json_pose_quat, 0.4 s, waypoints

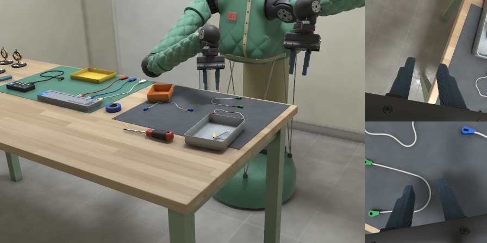R 736 258 65, 34 28 -90, 64 -77 0, 34. L 781 646 205, 41 11 -90, 25 -97 0, 32. Camera 2105 1287 644, -69 -60 -39, -64 77 -4
{"right": {"position": [0.736, 0.258, 0.065], "rotation": [0.076, -0.915, -0.334, -0.211], "gripper": 0.034}, "left": {"position": [0.781, 0.646, 0.205], "rotation": [0.028, -0.968, -0.122, -0.216], "gripper": 0.032}}

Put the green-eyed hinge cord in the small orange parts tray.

{"right": {"position": [0.737, 0.258, 0.012], "rotation": [0.079, -0.916, -0.333, -0.210]}}
